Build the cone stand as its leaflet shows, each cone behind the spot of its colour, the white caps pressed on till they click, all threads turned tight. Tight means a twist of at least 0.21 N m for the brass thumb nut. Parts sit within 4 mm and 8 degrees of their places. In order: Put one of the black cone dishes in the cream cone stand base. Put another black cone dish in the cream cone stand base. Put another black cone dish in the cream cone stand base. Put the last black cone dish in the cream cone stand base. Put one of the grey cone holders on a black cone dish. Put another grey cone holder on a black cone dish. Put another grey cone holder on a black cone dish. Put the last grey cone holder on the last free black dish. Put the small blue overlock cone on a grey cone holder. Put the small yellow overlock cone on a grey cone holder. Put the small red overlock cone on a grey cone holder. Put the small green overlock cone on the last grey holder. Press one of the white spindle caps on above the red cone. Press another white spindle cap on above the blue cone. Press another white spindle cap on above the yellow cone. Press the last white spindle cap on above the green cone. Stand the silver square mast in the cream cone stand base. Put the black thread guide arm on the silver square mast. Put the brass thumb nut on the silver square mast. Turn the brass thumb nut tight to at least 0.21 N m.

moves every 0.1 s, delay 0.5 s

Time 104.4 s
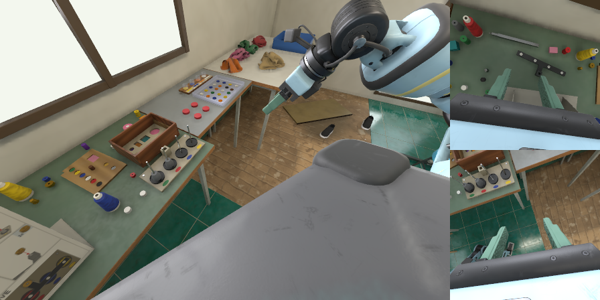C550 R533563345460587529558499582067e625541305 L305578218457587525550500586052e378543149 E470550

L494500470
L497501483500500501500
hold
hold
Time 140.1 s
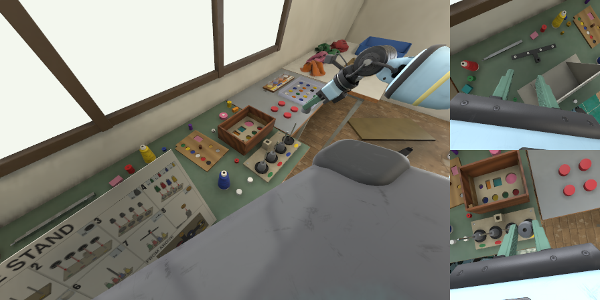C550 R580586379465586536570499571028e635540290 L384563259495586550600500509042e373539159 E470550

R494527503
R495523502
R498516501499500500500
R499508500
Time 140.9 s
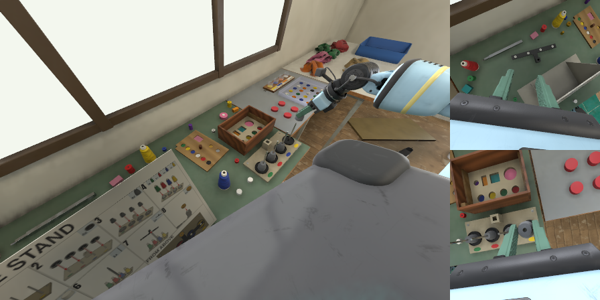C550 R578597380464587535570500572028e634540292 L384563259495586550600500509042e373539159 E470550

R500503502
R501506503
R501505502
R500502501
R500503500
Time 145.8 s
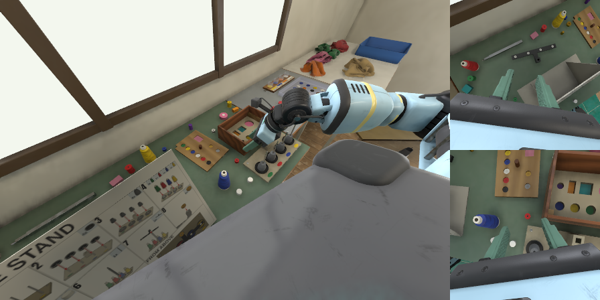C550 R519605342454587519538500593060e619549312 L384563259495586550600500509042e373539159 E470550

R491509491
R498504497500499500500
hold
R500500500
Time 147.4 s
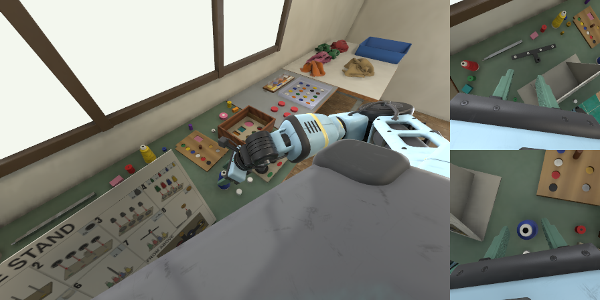C550 R497623319452587512524500597060e600562324 L384563259495586550600500509042e373539159 E470550

hold
hold
hold
R500489500
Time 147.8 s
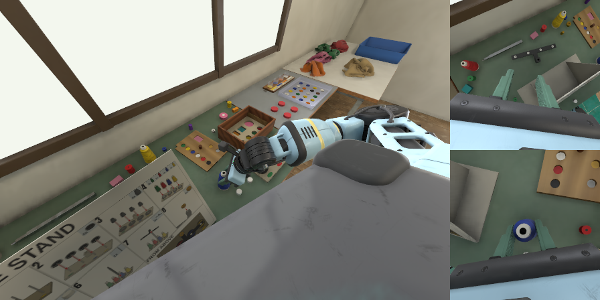C550 R497627319452587512524500597037e599565323 L384563259495586550600500509042e373539159 E470550

R501476501
R503464504500501500500
R507457509
R514460519500503500500
R521468529500505500500
R527478536499505500500
R530485540500506500500
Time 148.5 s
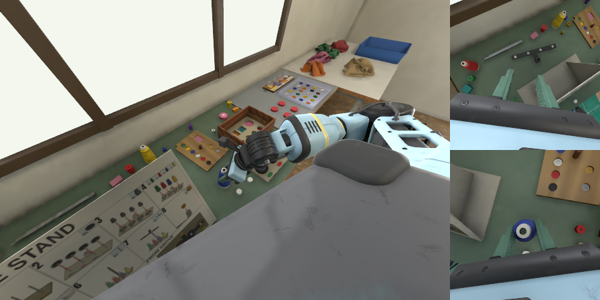C550 R498620320452587512524500597037e600563323 L384563259495586550600500509042e373539159 E470550

R532489541500507500500
R533490540500507500500
R535489537500507500500
R537489536500508499500
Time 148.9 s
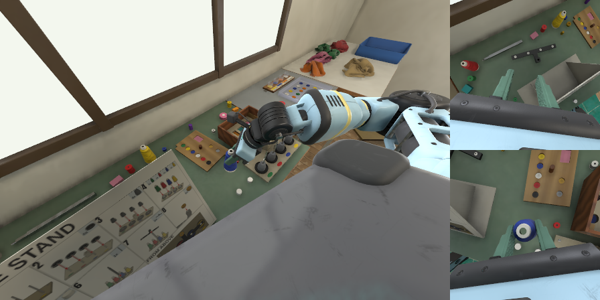C550 R505604330452587515530500596037e607554321 L384563259495586550600500509042e373539159 E470550

R538488533500509499500
R540487530501509500500
R543485527501510500500
R545484522500511500500
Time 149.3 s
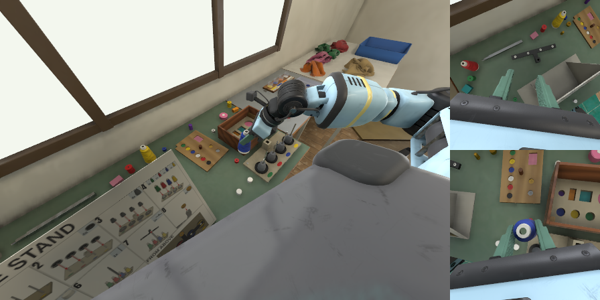C550 R519599347454586519539501592037e617549314 L384563259495586550600500509042e373539159 E470550

R547484514500511500500
R547485507500511500500e518492473
R542490502500510500500e516496475
R534497498500508500500
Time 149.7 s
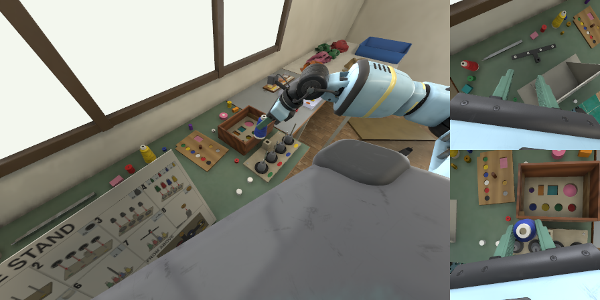C550 R536594362457586526551500586037e624545306 L384563259495586550600500509042e373539159 E470550

R521506499500505500500
R509517499
R502512500500501499500
hold
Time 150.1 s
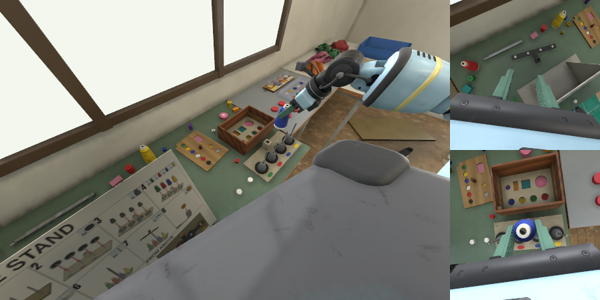C550 R556586367462586532565500576037e632540296 L384563259495587550600500509042e374539159 E470550

hold
hold
R500500500
R500506500
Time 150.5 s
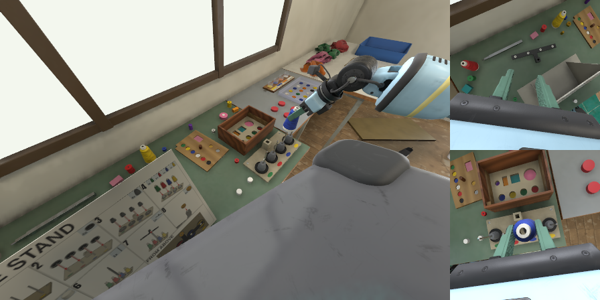C550 R564590367464587534569500572037e635540289 L384563259495586550600500509042e373539159 E470550

R500515499
R500526499
R500537500
R500538500
R500532500
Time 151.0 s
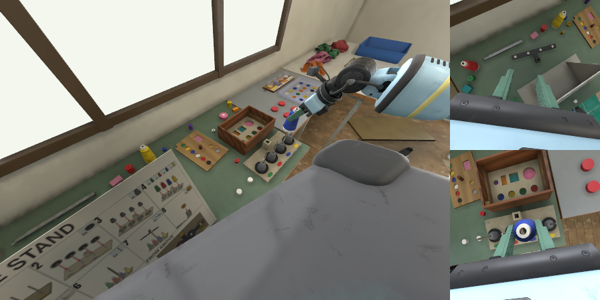C550 R564591367464587535570500572037e635540289 L384563259495586550600500509042e373539159 E470550

R500527500
R500525500
R500523500
R499521499
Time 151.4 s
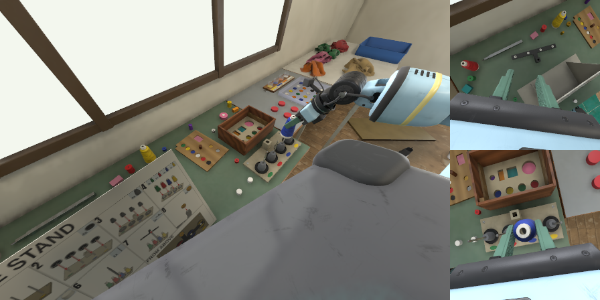C550 R564602367464587535570500572037e635540290 L384563259495586550600500509042e373539159 E470550

R500517499
R500512500
R500507500
R500503500
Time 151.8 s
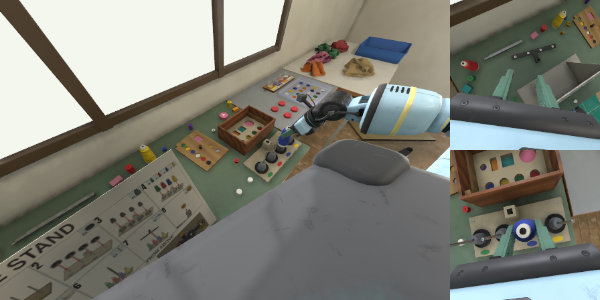C550 R564615367464587535570500572037e633542293 L384563259495586550600500509042e373539159 E470550

hold
hold
R500500500500500501515
hold
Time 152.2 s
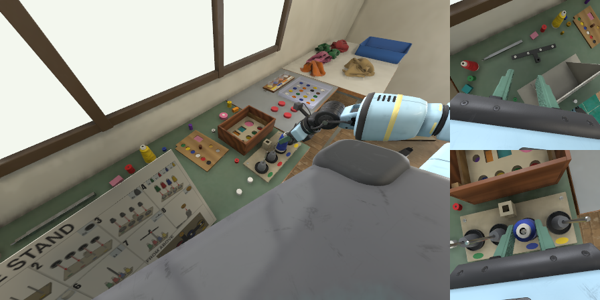C550 R564622367464587535570500572037e632543295 L384563259495586550600500509042e373539159 E470550

hold
hold
R499494500
R500483500
R497470500
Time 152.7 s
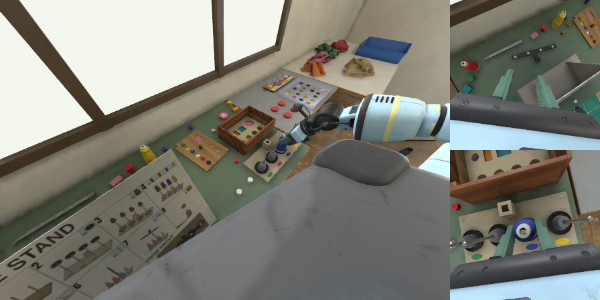C550 R564623367464586535570500572039e632543295 L384563259495586550600500509042e373539159 E470550

R492460499
R481460498499499499507
R467470497
R455483496500498500500
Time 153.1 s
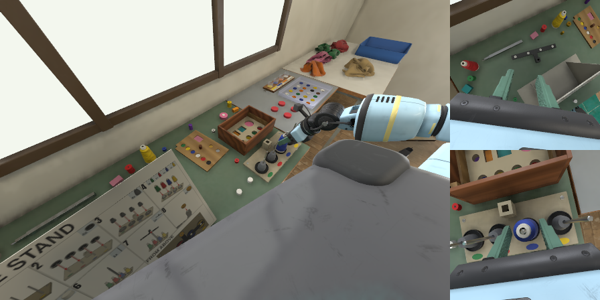C550 R564622366464586535570500572052e632543295 L384563259495586550600500509042e373539159 E470550

R449494496
R448500496500498500500
R448503495e472510534
R448502495500499501500
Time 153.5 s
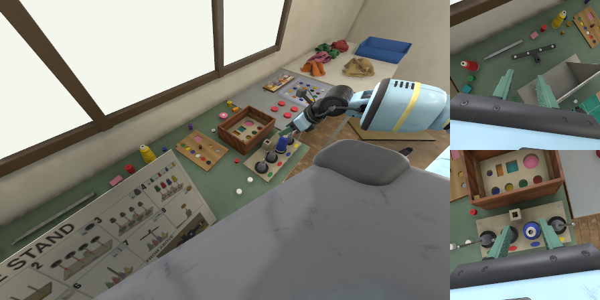C550 R560607366464587535569500572052e633541293 L384563259495586550600500509042e373539159 E470550

R447501496501498501500
R448503495
R448502496500498500500
R448502495500498500500
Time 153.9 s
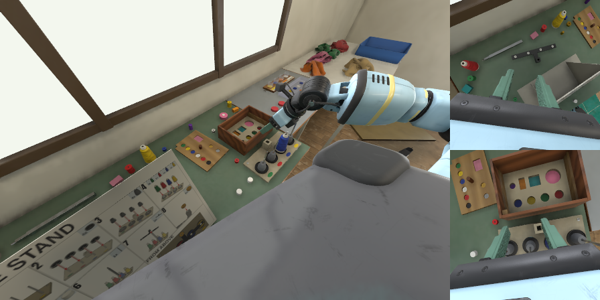C550 R539602364463587533567500574059e625546305 L384563259495586550600500509042e373539159 E470550

R448502495500498500500
R447502495e454505521
R448501495501498500500
R448501495
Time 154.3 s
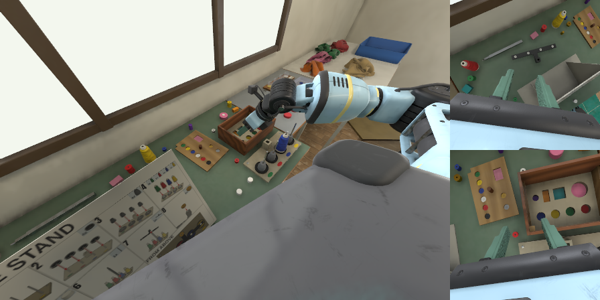C550 R516603362462587533566500575059e610550319 L384563259495586550600500509042e373539159 E470550

R448503495500498501500
R447502495
R448502495500498500500e450502506
R448501495e450501502
